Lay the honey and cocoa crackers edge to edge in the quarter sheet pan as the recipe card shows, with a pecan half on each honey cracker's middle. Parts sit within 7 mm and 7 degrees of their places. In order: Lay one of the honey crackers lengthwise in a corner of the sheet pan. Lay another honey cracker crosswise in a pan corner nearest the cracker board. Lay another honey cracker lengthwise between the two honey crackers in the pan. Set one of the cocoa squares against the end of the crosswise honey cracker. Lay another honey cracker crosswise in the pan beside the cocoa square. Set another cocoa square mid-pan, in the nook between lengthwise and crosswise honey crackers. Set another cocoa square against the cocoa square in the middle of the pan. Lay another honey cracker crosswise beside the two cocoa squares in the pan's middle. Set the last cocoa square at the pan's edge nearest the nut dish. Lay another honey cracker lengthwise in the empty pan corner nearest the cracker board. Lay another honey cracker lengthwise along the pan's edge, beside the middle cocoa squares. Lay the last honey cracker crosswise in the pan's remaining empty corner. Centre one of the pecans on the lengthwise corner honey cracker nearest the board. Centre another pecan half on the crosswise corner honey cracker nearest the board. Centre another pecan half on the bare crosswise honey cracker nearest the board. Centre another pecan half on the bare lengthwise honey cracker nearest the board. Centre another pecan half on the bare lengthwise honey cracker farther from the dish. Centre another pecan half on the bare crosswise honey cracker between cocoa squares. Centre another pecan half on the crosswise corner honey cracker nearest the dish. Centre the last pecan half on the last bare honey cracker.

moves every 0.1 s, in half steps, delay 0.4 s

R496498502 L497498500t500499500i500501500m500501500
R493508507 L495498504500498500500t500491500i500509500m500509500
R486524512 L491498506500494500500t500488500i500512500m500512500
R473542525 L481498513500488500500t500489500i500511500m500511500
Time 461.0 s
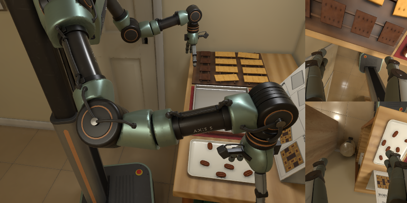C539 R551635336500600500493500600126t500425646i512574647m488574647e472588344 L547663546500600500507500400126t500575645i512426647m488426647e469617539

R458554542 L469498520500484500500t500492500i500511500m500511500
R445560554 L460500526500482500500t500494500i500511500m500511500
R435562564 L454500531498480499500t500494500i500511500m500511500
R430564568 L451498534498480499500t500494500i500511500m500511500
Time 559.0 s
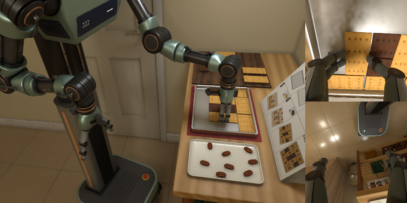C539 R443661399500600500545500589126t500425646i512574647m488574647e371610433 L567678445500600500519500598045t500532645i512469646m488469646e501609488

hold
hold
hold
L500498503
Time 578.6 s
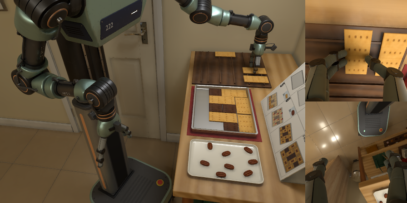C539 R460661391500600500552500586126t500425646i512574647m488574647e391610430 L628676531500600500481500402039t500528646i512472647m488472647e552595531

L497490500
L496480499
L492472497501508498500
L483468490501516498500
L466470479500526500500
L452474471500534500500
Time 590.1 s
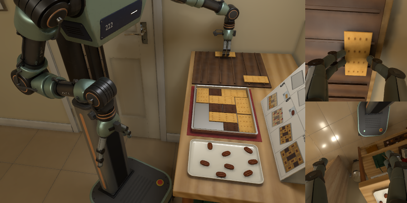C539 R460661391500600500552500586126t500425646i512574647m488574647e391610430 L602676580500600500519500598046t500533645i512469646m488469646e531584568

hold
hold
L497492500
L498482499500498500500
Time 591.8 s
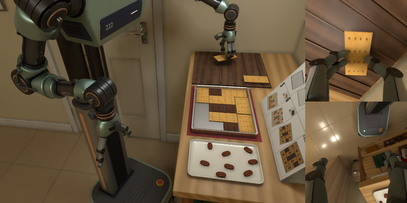C539 R460661391500600500552500586126t500425646i512574647m488574647e391610430 L596669557500600500469500595039t500529646i512472646m488472646e528573576

L473498427498462499500
L473498427498462499500
L472498429500460500500
L470498428500460500500
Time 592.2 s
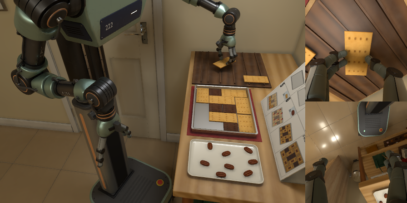C539 R460661391500600500552500586126t500425646i512574647m488574647e391610430 L591669542500600500443500582039t500529646i512472646m488472646e526579574

L469498426500460500500
L468498428500460500500
L469498429500460500500
L468498428499460502500
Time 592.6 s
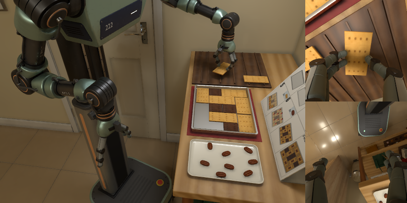C539 R460661391500600500552500586126t500425646i512574647m488574647e391610430 L586669527500600500422500563039t500529646i512472646m488472646e523588570

L466498430500462500500
L464498430500462500500
L465500431500460500500
L465502431500460500500
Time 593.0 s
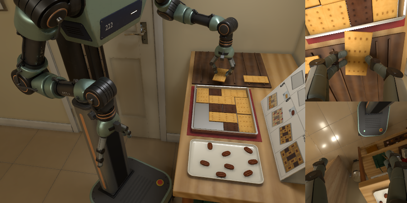C539 R460661391500600500552500586126t500425646i512574647m488574647e391610430 L580669512500600500408500538039t500529646i512472646m488472646e518601561

L465504431500462500500
L467504440500462500500
L471504448500462500500
L478502462500468500500
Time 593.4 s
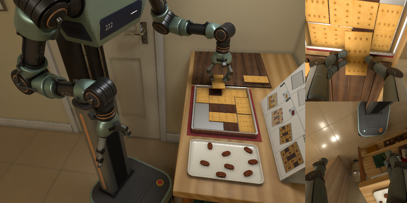C539 R460661391500600500552500586126t500425646i512574647m488574647e391610430 L573669497500600500401500510039t500529646i512472646m488472646e511612548

L486500478500478500500
L493500490500488500500
hold
hold
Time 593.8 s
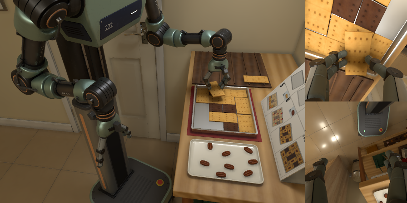C539 R459661390500600500552500586126t500425646i512574647m488574647e391610430 L567670485500600500402500483039t500529646i512472646m488472646e503621532

hold
B499501496
B495502485
B489505470
B482508454
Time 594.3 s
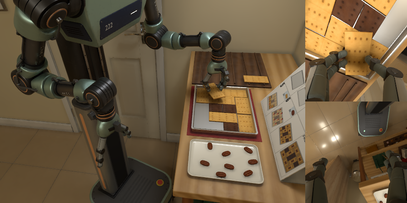C539 R460661391500600500552500586126t500425646i512574647m488574647e391610430 L565670483500600500403500475039t500529646i512472646m488472646e501622528

B478511442
B474513433
B473514429
B473514427
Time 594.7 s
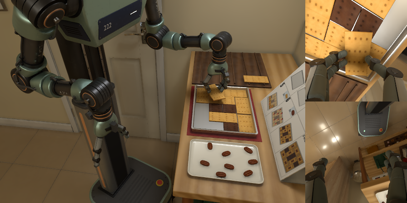C539 R456661391500600500555500583126t500425646i512574647m488574647e388610434 L565670479500600500402500479039t500529646i512472646m488472646e502622527

B475513431
B478511439
B482509449
B487506465
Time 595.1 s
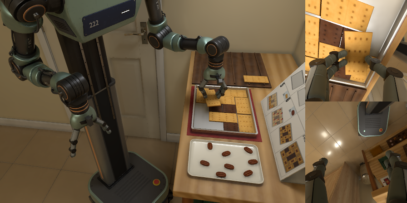C539 R434661402500600500570500572126t500425646i512574647m488574647e377610456 L559670468500600500400500498039t500529646i512472646m488472646e506622526

B493503480
hold
hold
hold
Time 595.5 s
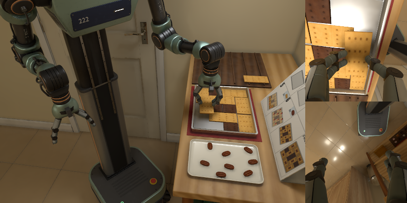C539 R418661415500600500582500558126t500425646i512574647m488574647e371610478 L552670457500600500401500516039t500529646i512472646m488472646e510622523

hold
hold
hold
L499510509
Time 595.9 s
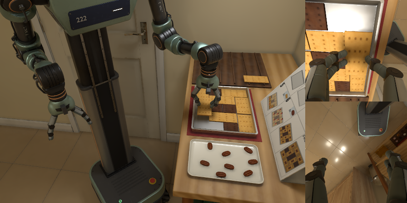C539 R415661417500600500584500555126t500425646i512574647m488574647e370610482 L550670455500600500402500520039t500529646i512472646m488472646e511622523

L500522514500498500500
L499524512
L499520504
L499516502
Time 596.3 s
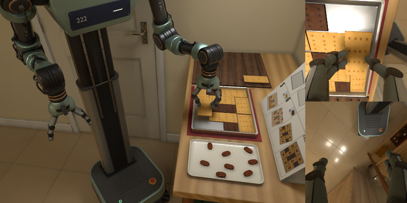C539 R415661417500600500584500555126t500425646i512574647m488574647e370610482 L550670454500600500402500519039t500529646i512472646m488472646e511622523

L497512500
L497508500
hold
L499502502t500497499i500502500m500502500
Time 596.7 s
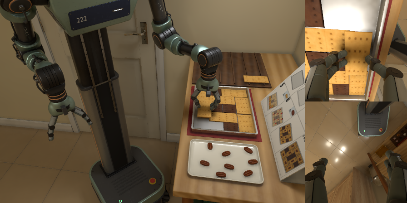C539 R415661417500600500584500555126t500425646i512574647m488574647e370610482 L550675456500600500402500519039t500529646i512472646m488472646e511622525

L500500500t500501499i500499500m500499500
Lt500503500i500497500m500497500
Lt500504500i500497500m500497500
Li500497500
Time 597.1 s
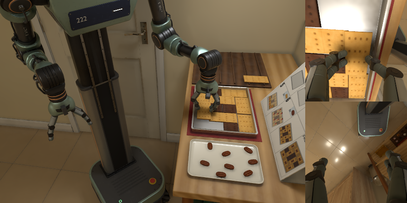C539 R415661417500600500584500555126t500425646i512574647m488574647e370610482 L550677456500600500402500519039t500529646i512472646m488472646e510622525

Lt500501500
L503496500500500507500
L508494499503500517500
L510496500506500526500
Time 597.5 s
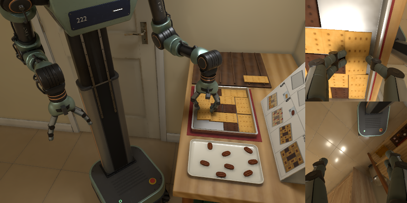C539 R415661417500600500584500555126t500425646i512574647m488574647e370610482 L550677456500600500402500519043t500531645i512470646m488470646e510622524

L508498499507500532500
L500498500504500525500
L492496501501500516500
L485496504
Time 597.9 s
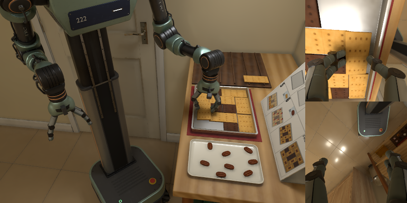C539 R415661417500600500584500555126t500425646i512574647m488574647e370610482 L551677456495600501402494519046t500532645i512469646m488470646e513621524

L483496503
L486498502500500500500
L490498503
L496494502
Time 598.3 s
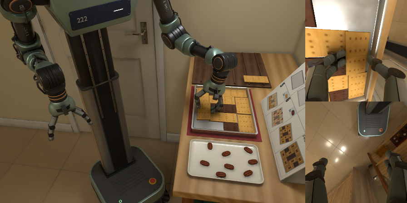C539 R415661417500600500584500555126t500425646i512574647m488574647e370610482 L551677456477597504404477518046t500532645i512469646m488470646e521620521

L499488502
L500490500
hold
hold
